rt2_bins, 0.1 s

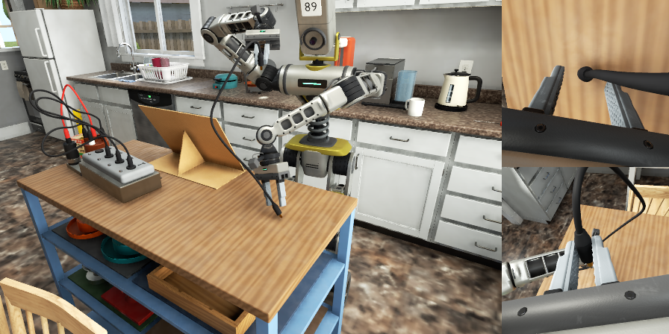R 438 -68 1358, 79 29 -54, 34 -94 -1, 17. L 578 41 952, 26 27 -93, -33 -88 -35, 49. Base. Camera 1389 384 1471, -81 -42 -41, -45 89 -3

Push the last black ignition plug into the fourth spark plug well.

0 128 128 128 128 128 128 255 129 129 125 128 128 128 141 128 128 128
